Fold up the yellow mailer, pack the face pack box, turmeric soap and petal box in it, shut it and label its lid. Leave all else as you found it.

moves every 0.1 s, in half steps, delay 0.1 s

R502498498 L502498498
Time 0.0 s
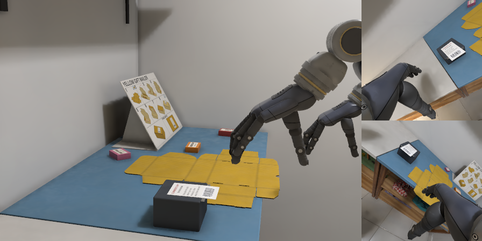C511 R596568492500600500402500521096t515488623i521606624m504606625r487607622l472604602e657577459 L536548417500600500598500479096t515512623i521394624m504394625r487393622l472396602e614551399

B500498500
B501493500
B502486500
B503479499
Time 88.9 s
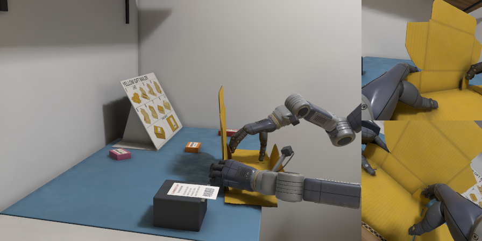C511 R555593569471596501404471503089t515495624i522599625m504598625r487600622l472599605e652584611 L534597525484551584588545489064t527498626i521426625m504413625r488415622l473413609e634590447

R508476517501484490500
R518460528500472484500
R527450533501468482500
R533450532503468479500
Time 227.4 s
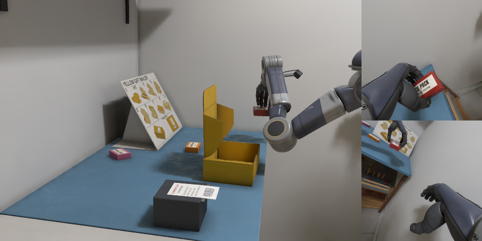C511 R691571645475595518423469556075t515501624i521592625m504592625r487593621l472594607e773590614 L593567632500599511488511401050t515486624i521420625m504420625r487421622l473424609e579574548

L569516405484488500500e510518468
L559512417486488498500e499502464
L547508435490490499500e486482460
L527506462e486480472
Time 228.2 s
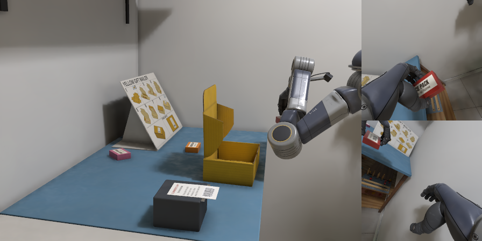C511 R691571645475595518423469556075t515501624i521592625m504592625r487593621l472594607e773590614 L607571612500600500497500400050t515486624i521420625m504420625r487421622l473424609e579573538

hold
B500500501
B499502508
B499506519
B498510531
B497513541
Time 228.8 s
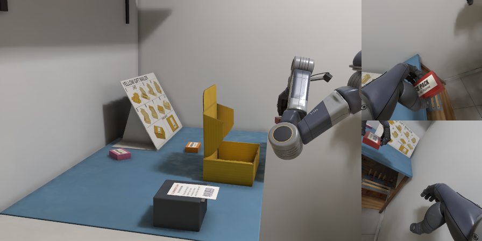C511 R686571644474595517421469552075t515501624i521592625m504592625r487593621l472594607e767590616 L604571608500600500501500400050t515486624i521420625m504420625r487421622l473424609e577573530

B497515550
B496517558
B495519565
B495521570
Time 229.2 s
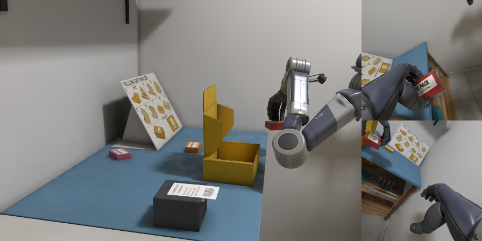C511 R664571636472595512413469539075t515501624i521592625m504592625r487593621l472594607e748590622 L589571587500600500517500401050t515486624i521420625m504420625r487421622l473424609e576573504

B495522574
B494523576
B494523576
B494523575
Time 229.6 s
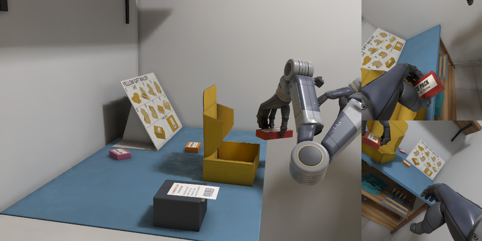C511 R637571619470595505406469518075t515501624i521592625m504592625r487593621l472594607e721590625 L575571554500600500539500408050t515486624i521420625m504420625r487421622l473424609e582573470

B494522572
B495520567
B496518561
B496516554
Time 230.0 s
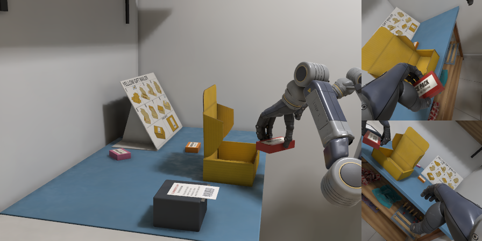C511 R615571598469595499405469497075t515501624i521592625m504592625r487593621l472594607e697590622 L569571520500600500558500419050t515486624i521420625m504420625r487421622l473424609e593573441

B497514545
B498511535
B498507525
B499504514
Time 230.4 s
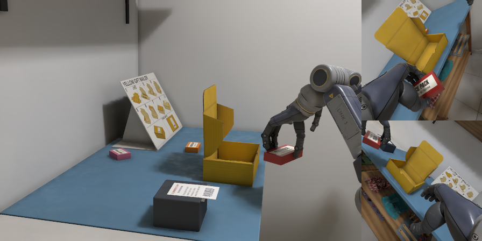C511 R605571583470595495406469485075t515501624i521592625m504592625r487593621l472594607e684590618 L569571500500600500568500427050t515486624i521420625m504420625r487421622l473424609e602573427

Lt499486498i499506500m501504499
hold
hold
hold
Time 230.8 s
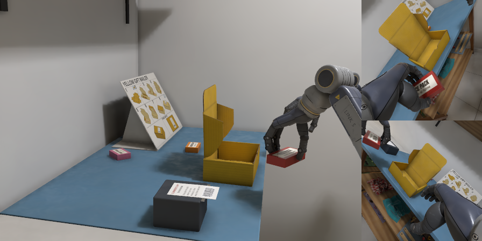C511 R604571582470595494406469483075t515501624i521592625m504592625r487593621l472594607e684590618 L569571499500600500569500428051t515486624i520420625m504420625r487421622l473424609e603573426

hold
L502472500e483462482
L501452504e469436478
L499464518500492500500e463450495
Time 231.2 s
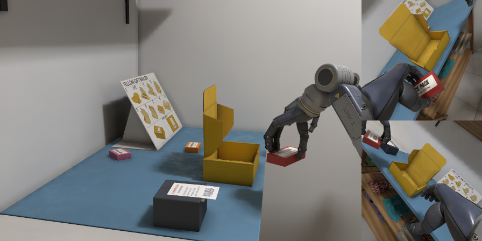C511 R604571581470595494406469483075t515501624i521592625m504592625r487593621l472594607e684590618 L569567499500600500569500428051t514486624i520420625m504420625r487420622l473424609e599566423

L495486539500484500500
L490502568500476500500
L483510593500466500500
L477516608500460500500
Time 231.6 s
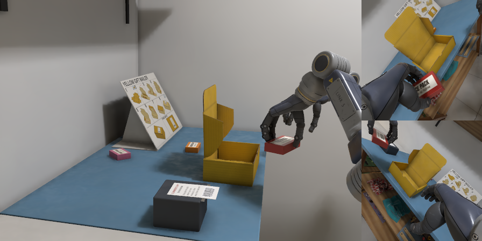C511 R604571581470595494406469483075t515501624i521592625m504592625r487593621l472594607e684590618 L567565510501600500579499439051t514486624i520420625m504420625r487420622l473424609e586558433

L472518613500458502500
L465520606500462502500
L456522591500470502500e467482592
L437528566500482502500e484490557
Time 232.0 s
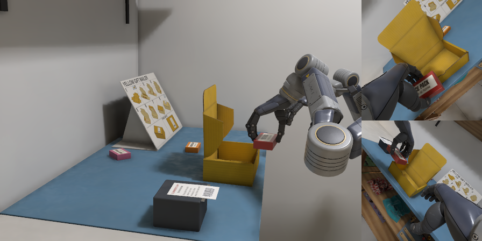C511 R604571582470595494406469483075t515501624i521592625m504592625r487593621l472594607e684590618 L559569534501600500593499464051t514486624i520420625m504420625r487420622l473424609e574552457

L421532542502492502500e494498529
L423540525
L436548517
L457566510500500502500e515542504
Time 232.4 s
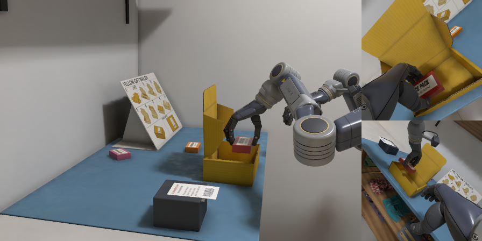C511 R604571582470595494406469483075t515501624i521592625m504592625r487593621l472594607e684590618 L544578544501600500595499470051t514486624i520420625m504420625r487420622l473424609e573554462

L476580503e520552499
L492570499e517540493
L497552496
L499538496
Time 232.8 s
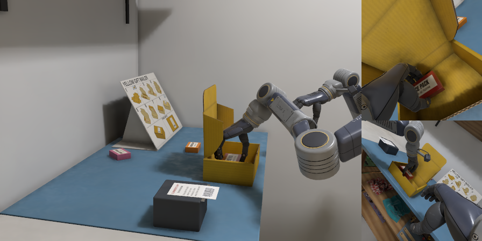C511 R604571582470595494406469483075t515501624i521592625m504592625r487593621l472594607e684590618 L539593545500600500595500470051t514486624i520420625m504420625r487420622l473424609e577563461

L502530498
hold
L502502500
hold
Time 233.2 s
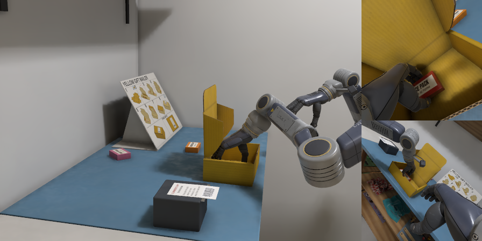C511 R604571582470595494406469483075t515501624i521592625m504592625r487593621l472594607e684590618 L539598545500600500596500470051t514486624i520420625m504420625r487420622l473424609e578565461

hold
R474500518500504498500 L502500498t500493500i500503500m500502500r500501500
R445500540499508494500 Lt501500500i500501500m500501500r500501500
R423500557501510492500 Lt500502500i500499500m500499500r500499500l500498500
R411498567501512492500e446454546 L500496500t500503500i500497500m500497500r500497500l500497500
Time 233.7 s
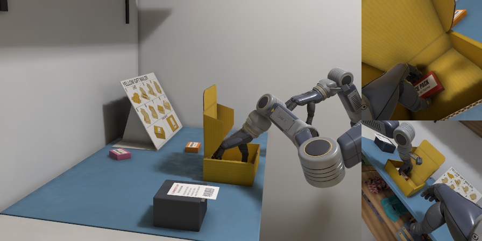C511 R596571588473596495405472487075t515501624i521592625m504592625r487593621l472594607e677585624 L539598545500600500596500470052t515487624i520420625m504420625r487420622l473423609e578565461

R405498570501512492500e443452542 L502474500t500503500i500496500m500496500r500495500l500495500
R403498568501512492500e438454533 L504446497t500508500i500492500m500492500r500492500l500490500
R400500563501514492500e433454524 L509424495t500515500i500485500m500485500r500485500l500482497
R395500557501514492500e428452516 L519412493t500516500i500483500m500482500r500486499l499482494
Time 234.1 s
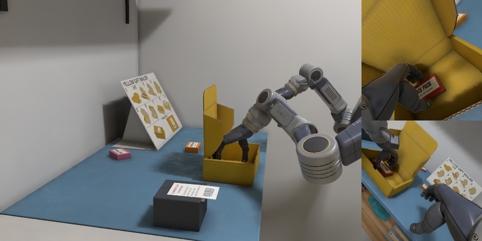C511 R574571603480598497402480496075t515501624i521592625m504592625r487593621l472594607e663574632 L539590545500600500596500470065t515493624i520413626m504413625r487413622l473414609e576560462

R390500550501514492500e421450509 L539424488t500513500m500488500r500488499
R387502542501514492500e415448500 L556442482r500493500l500495498
R386504538501514492500e414448490 L571452474l500498499
R386504538501512494500e412446480 L576458467i501500500m500499500e496484488
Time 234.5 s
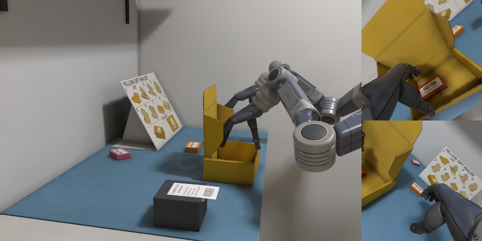C511 R550572614488599498401488506075t515501624i521592625m504592625r487593621l472594607e644562633 L548575542499600500596501470096t515509624i520398625m504398625r487398622l472398604e574555461

R386508536501512494500e411444468 L560464451e497468466
R390512534503514493500e411442456 L539466436500498498500e499452439
R405518528503512493500 L522468414500496498500e512440411
R424526517501510494500 L513470395500496498500e532432382
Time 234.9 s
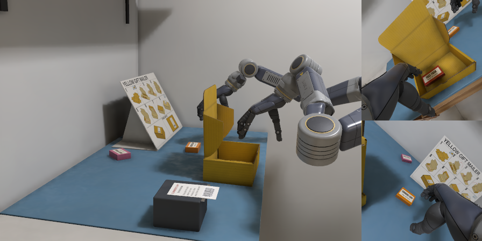C511 R525574622495600499401495515075t515501624i521592625m504592625r487593621l472594607e625550624 L560567530499600500596501471095t515509624i521399626m504398625r487397622l473402605e574545448

R447536493501510496500 L506472384500494498500e551452378
R464542471502508498500 L501472381500494498500e566484385
R472546460502506498500 L499472381500496498500
R476540459 L495472381500496500500
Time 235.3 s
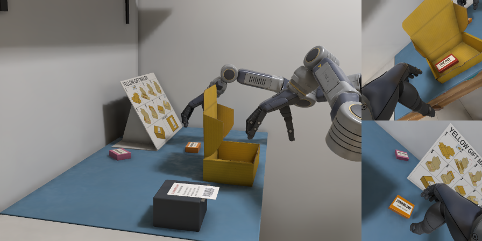C511 R513583619500600499402500521075t515501624i521592625m504592625r487593621l472594607e616547614 L560561505500600500597500475095t515509624i521399626m504398625r487397622l473402605e589540422

R488524473502502500500 L493476382498494500500
R499508492 L491476382498494500500e586522437
L492476384500494498500e585518447
L494474384500494500500e581518460
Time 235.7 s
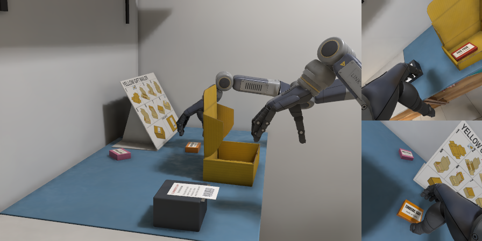C511 R510588614500600500403500522075t515501624i521592625m504592625r487593621l472594607e614548611 L558555478500600500598500479095t515509624i521399626m504398625r487397622l473402605e608546408

L493474382498494500500e572516469
L494476384e563510477
L495478396500496500500e550506485
L497478409500496500500e539502488
